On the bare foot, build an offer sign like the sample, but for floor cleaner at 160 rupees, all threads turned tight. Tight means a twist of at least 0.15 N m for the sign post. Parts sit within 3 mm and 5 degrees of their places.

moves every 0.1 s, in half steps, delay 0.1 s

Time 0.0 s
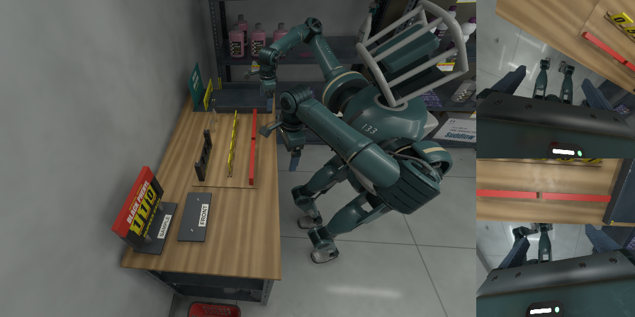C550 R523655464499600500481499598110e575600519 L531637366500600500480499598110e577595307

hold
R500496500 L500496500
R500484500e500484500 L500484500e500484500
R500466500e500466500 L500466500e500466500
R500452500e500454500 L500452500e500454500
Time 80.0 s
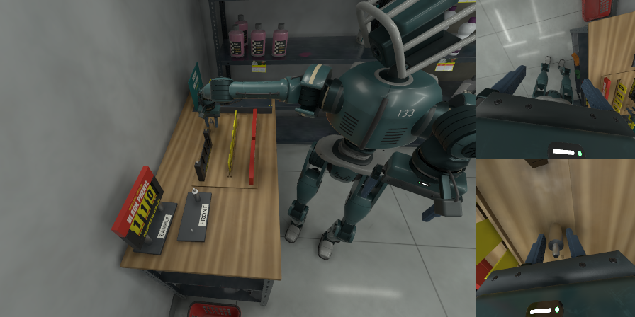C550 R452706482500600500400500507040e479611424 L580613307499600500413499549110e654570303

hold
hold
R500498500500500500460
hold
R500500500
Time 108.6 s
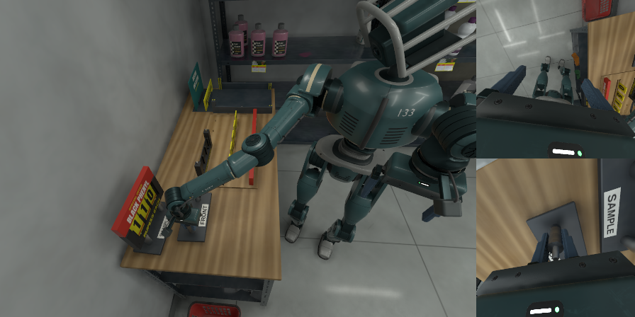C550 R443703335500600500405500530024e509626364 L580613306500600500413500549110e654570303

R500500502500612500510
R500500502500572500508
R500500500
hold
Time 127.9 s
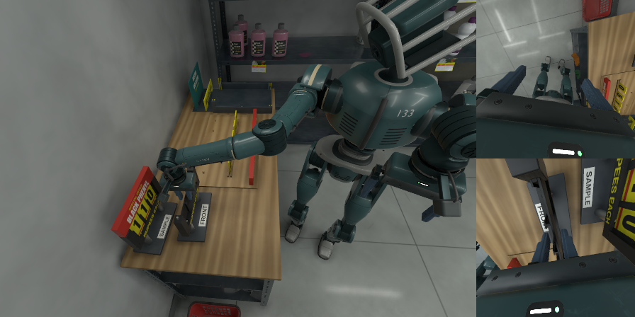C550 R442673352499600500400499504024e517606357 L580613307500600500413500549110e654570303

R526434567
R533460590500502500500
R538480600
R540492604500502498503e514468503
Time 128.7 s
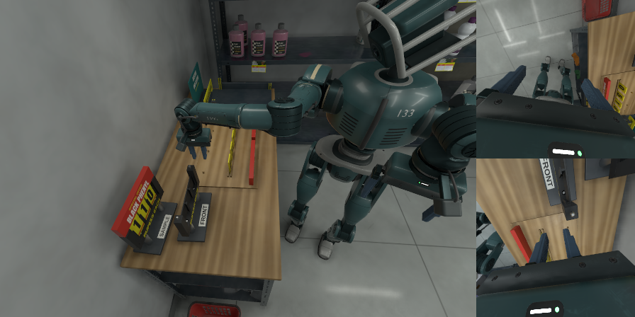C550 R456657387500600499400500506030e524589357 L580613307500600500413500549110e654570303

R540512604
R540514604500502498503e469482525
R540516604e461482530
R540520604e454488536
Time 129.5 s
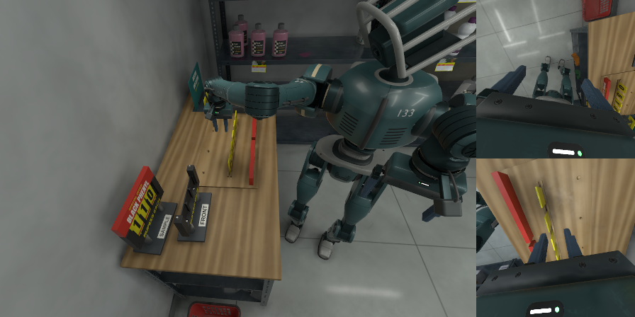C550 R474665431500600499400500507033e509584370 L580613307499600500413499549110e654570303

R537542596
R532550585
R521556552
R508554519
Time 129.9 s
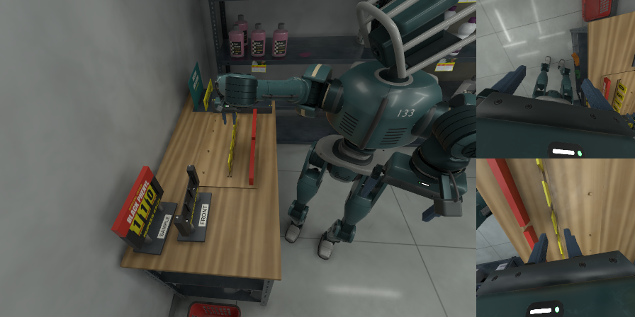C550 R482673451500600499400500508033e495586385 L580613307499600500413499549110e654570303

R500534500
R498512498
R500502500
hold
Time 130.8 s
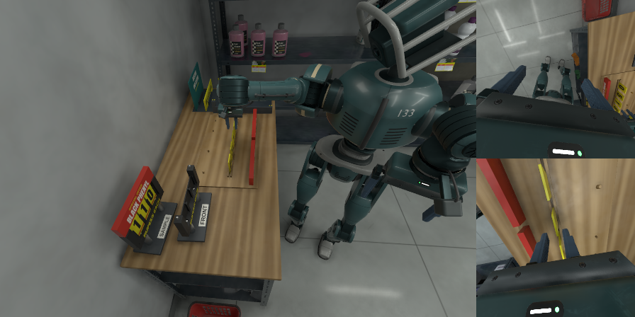C550 R483685453500600499400500508026e491590389 L580613307499600500413499549110e654570303

R500556498
R500544500
R500534500
R500520500
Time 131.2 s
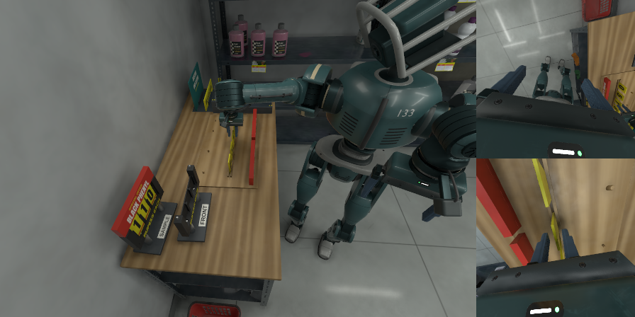C550 R483696452500600499400500508026e488596392 L580613307499600500413499549110e654570303

R500508500
R500502500
hold
hold
R500500500500500500474
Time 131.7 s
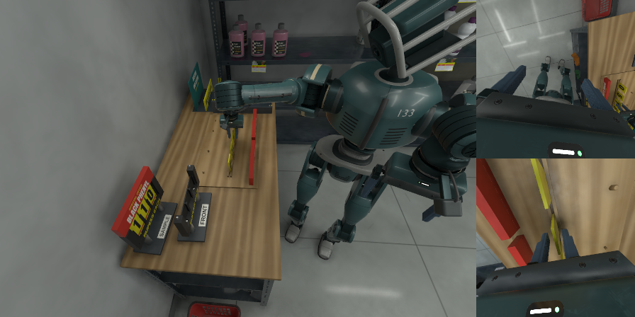C550 R483698452500600500400500508026e487597393 L580613307499600500413500549110e654570303

hold
hold
hold
hold
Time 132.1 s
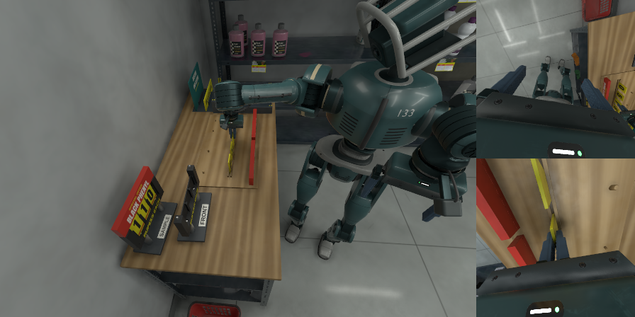C550 R483698452500600500400500508005e487597393 L580613307499600500413500549110e654570303

hold
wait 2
R500470498
R500438498
R500412498
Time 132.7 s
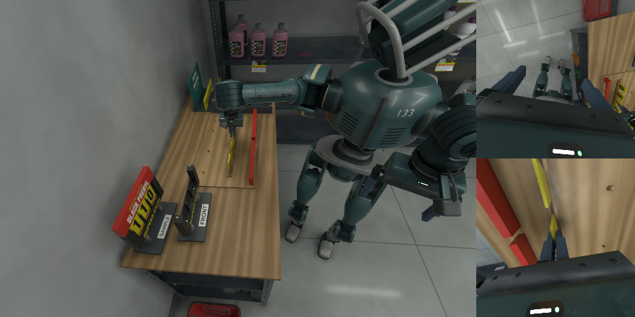C550 R483694452500600500400500508004e488596392 L580613307500600500413500549110e654570303

R498400496
R490402475
R483412450
R477426429
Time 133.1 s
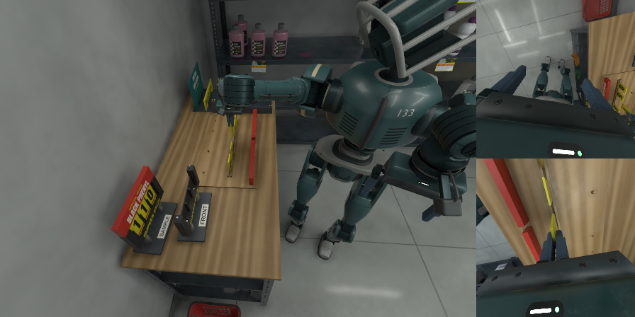C550 R481674449500600500400500508004e495587385 L580613307500600500413500549110e654570303

R472440417
R467450408
R467456406498498500500
R465460404e561492456
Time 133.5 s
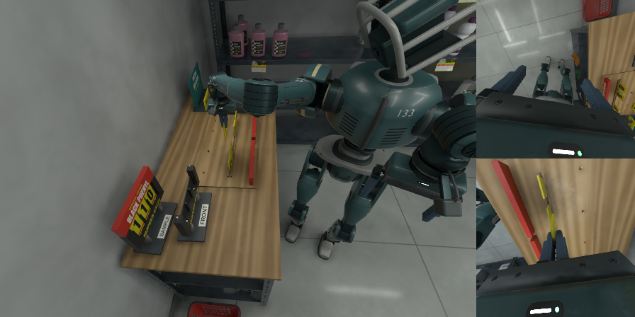C550 R475661431500600500400500508004e509583370 L580613307500600500413500549110e654570303

R465462402e556496463
R465464400e551502467
R467468400500498500500e545506472
R467470402
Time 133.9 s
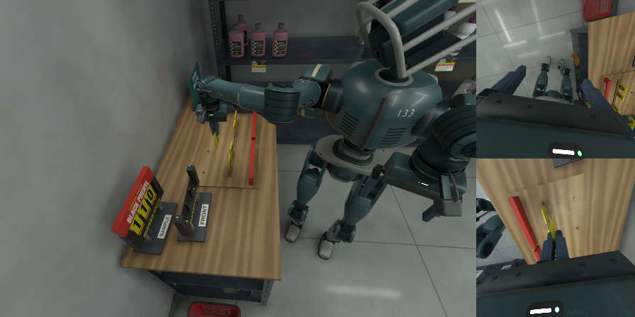C550 R468653410500600500400500507004e522583362 L580613307500600500413500549110e654570303

R465472400498498500500
R465474400
R465476400
R465476400
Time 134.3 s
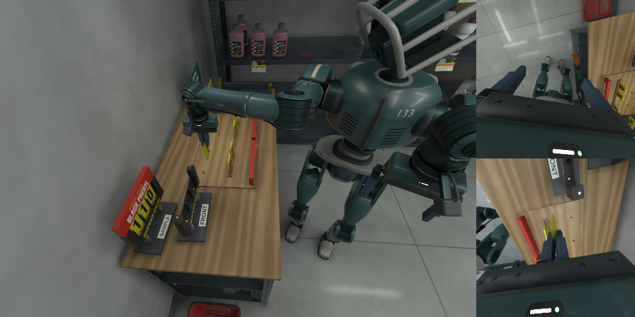C550 R461647389500600500400500506004e528585357 L580613307499600500413500549110e654570303

R464478398
R464480398
R466482398498498500500e483502506
R466484398
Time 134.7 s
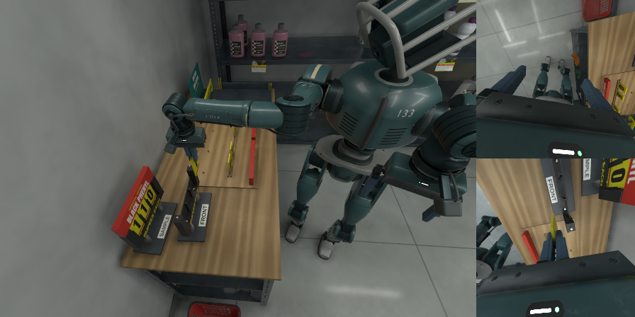C550 R453642367501600500400501506004e528588356 L580613307499600500413500549110e654570303

R464486398
R464492398
R465504404
R473532427
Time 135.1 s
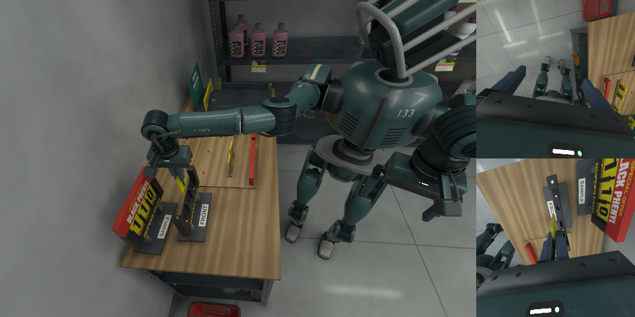C550 R446639345501600500400500505004e521590359 L580613307499600500413499549110e654570303

R482560454
R492568479
R497556494
R500534500
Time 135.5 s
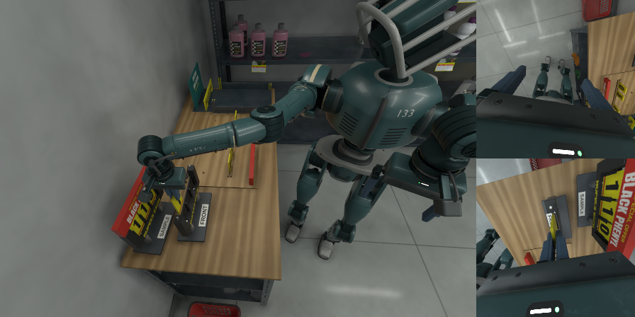C550 R443651337500600500400500505004e514598361 L580613307499600500413500549110e654570303

hold
R500502502
hold
R500502500
hold
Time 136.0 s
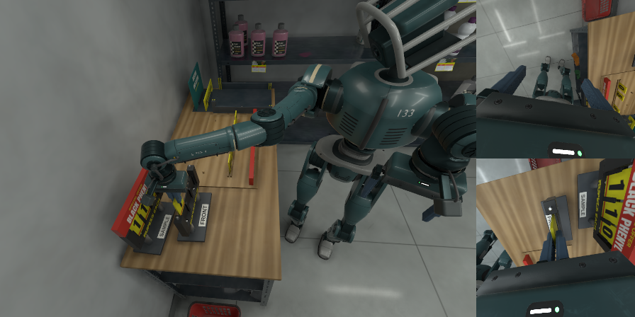C550 R443654337500600500400500505004e514600360 L580613307499600500413500549110e654570303

hold
hold
R500502502
R500504504
R500508502
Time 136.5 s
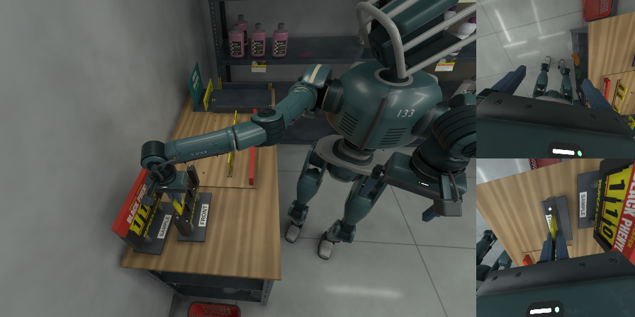C550 R443654337500600500400500505004e514600360 L580613307499600500413500549110e654570303

R500510502
R500512500
R500512500
R500510500
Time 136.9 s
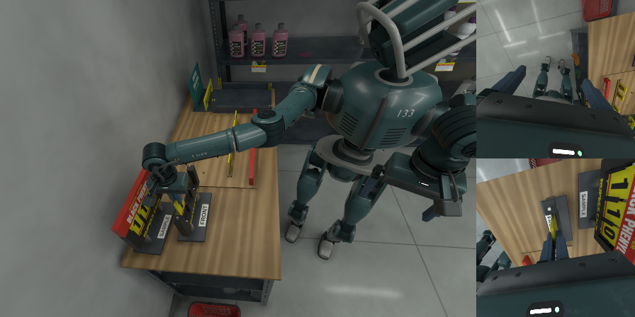C550 R443657337500600500400500505004e515601359 L580613307499600500413500549110e654570303

R500510500
R500510500
R500512500
R500508500
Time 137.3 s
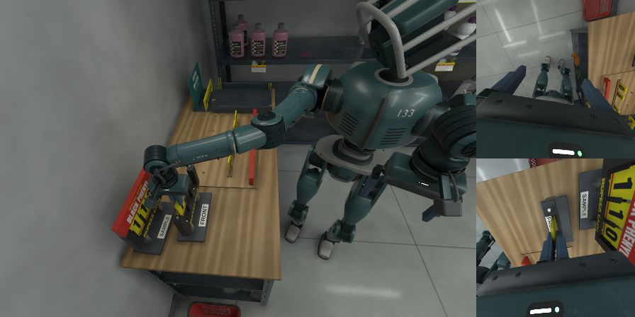C550 R443659337500600500400500505004e515602359 L580613307499600500413500549110e654570303

R500504500
hold
hold
R500520500
R500540500
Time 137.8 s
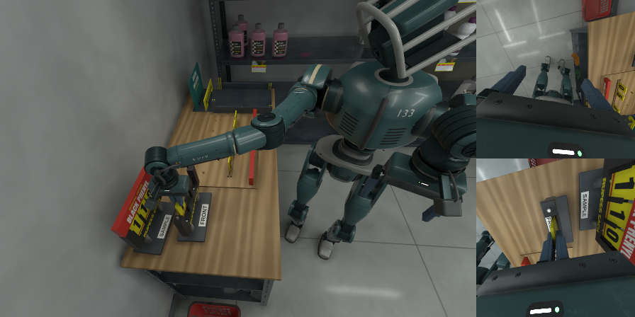C550 R443660337500600500400500505004e515603359 L580613307499600500413500549110e654570303

R500550500
R500546500
R502536500
R500524500
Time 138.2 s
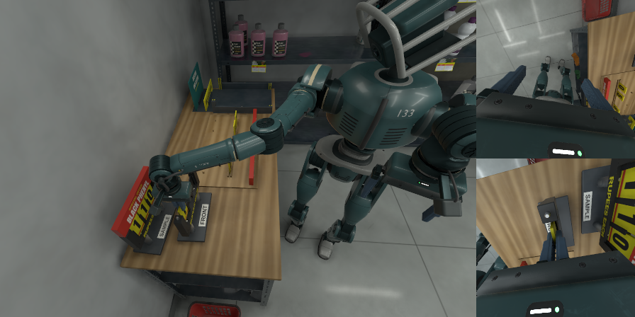C550 R443669337500600500400500505004e514608359 L580613307499600500413500549110e654570303

R500512500
hold
hold
R498502500500500500500
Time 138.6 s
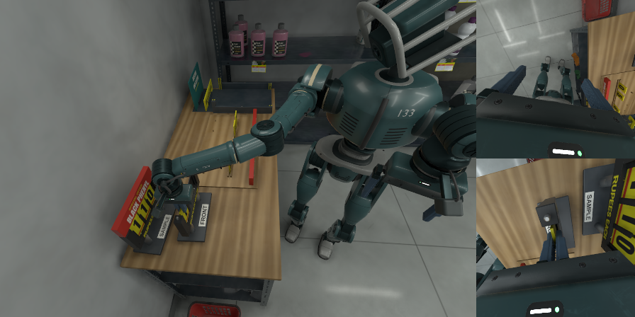C550 R443671337500600500400500505004e515609358 L580613307499600500413499549110e654570303

hold
hold
hold
R500500500
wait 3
R500500500500500500516
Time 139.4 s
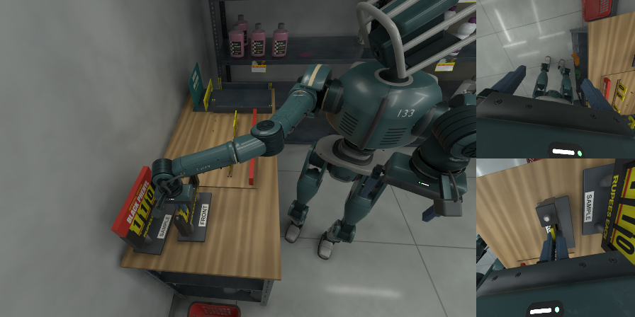C550 R443671337500600500400500505004e515609358 L580613307499600500413500549110e654570303

hold
hold
hold
hold
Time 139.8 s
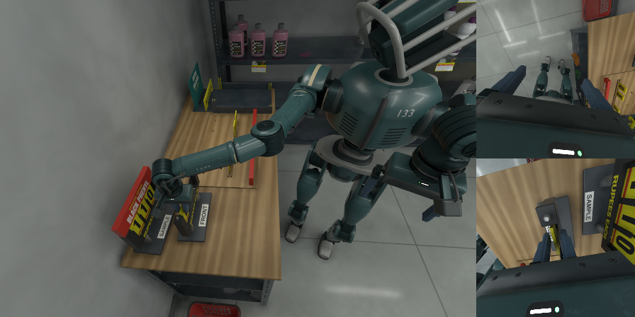C550 R443671337500600500400500505020e515609358 L580613307499600500413500549110e654570303

hold
R500456502
R503418510
R514424546500500500503
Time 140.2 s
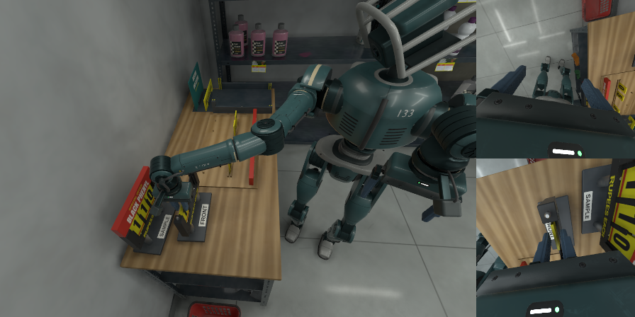C550 R443665337500600500400500505020e515607358 L580613306500600500413500549110e654570303

R524458585500500500504
R530480605
R532490610
R534496610
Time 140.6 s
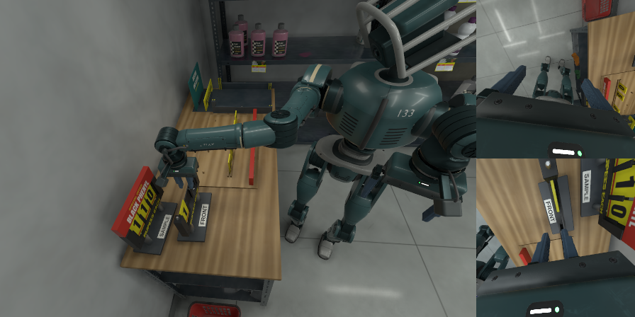C550 R448657355500600499400500505024e522598355 L580613307500600500413500549110e654570303

R534500610502500500504
R533502612e506476505
R531502612502502498500
R531504612
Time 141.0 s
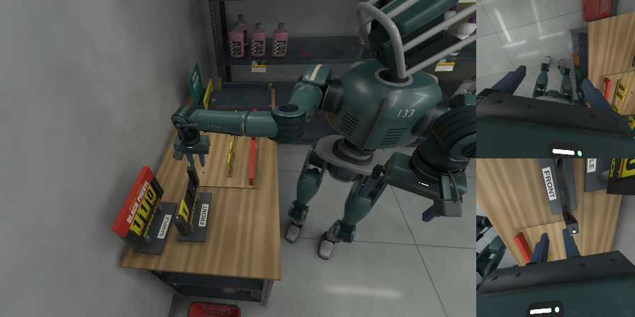C550 R456657378500600499400500505028e526594355 L580613307500600500413500549110e654570303

R532506610500502500504
R534506610
R534506610
R532508610
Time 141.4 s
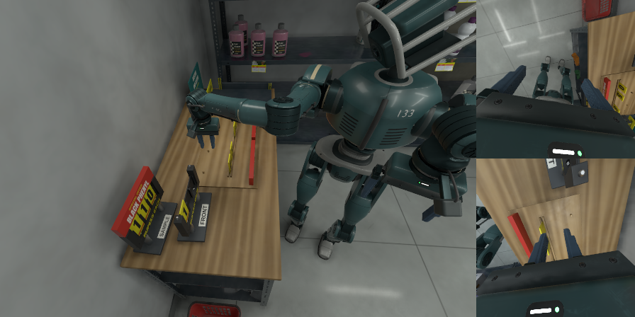C550 R463658402500600499400500507032e523590358 L580613307499600500413499549110e654570303

R532510608502502500500e457486534
R532512608e452486540
R534512610e445488547
R534514610502500498500e440492555
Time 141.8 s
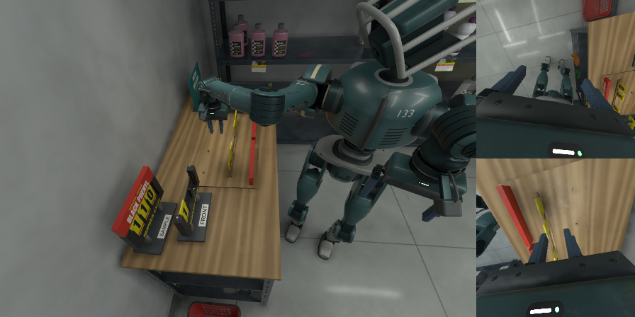C550 R469660425500600499400500507032e514587365 L580613307499600500413499549110e654570303

R532516608e440494562
R532518608
R532520608502502500500
R532524608
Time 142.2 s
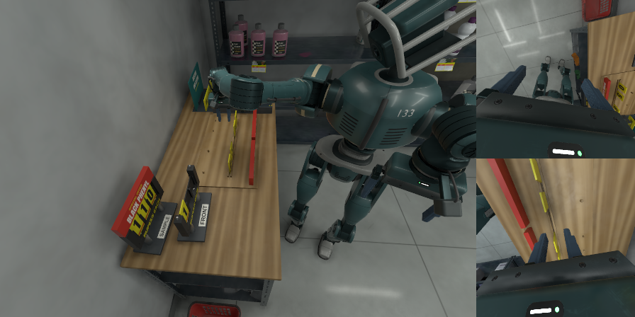C550 R476664448500600499400500508032e500585379 L580613307499600500413499549110e654570303

R532530604
R531542597
R526554585
R515560552
